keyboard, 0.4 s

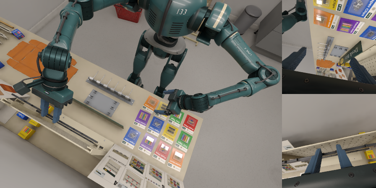R -264 506 129, -30 76 -58, -89 0 46, 36. L 169 689 263, -57 77 29, -46 -1 -89, 110. Base. Camera 878, 8 91 40, 100 -9 0

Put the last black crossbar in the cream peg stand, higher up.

R> a5 f14 s9 x12
